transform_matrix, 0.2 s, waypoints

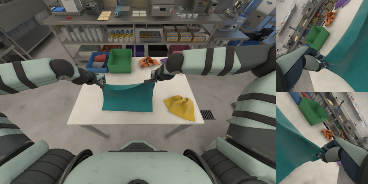R 499 -93 966, -1 0 -100, 99 14 -1, 0, tips 13 36 104, 18 44 106, 4 40 105, -11 39 102. L 483 216 955, 0 0 -100, -99 16 0, 1, tips 11 -31 105, 18 -44 106, 6 -46 106, -11 -38 102. Base. Head 0 56. Camera 125 1 1411, 56 0 -83, 0 -100 0
right matrix: -0.140 0.990 -0.005 0.499 0.990 0.140 -0.001 -0.093 0.000 -0.005 -1.000 0.966; gripper: 0.000; thumb: 0.013 0.036 0.104; index: 0.018 0.044 0.106; middle: 0.004 0.040 0.105; ring: -0.011 0.039 0.102
left matrix: -0.159 -0.987 -0.004 0.483 -0.987 0.159 0.002 0.216 -0.002 0.004 -1.000 0.955; gripper: 0.001; thumb: 0.011 -0.031 0.105; index: 0.018 -0.044 0.106; middle: 0.006 -0.046 0.106; ring: -0.011 -0.038 0.102
base: 0.000 0.000 0.000
head: 0.000 0.978

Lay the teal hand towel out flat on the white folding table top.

right matrix: -0.131 0.991 0.002 0.518 0.991 0.131 0.007 -0.092 0.007 0.003 -1.000 0.949; thumb: 0.018 0.070 0.083; index: 0.015 0.019 0.092; middle: 0.004 0.030 0.099
left matrix: -0.150 -0.989 -0.005 0.502 -0.989 0.150 0.002 0.216 -0.001 0.005 -1.000 0.938; gripper: 0.000; thumb: 0.018 -0.070 0.082; index: 0.016 -0.022 0.093; middle: 0.004 -0.032 0.099; ring: -0.010 -0.039 0.102
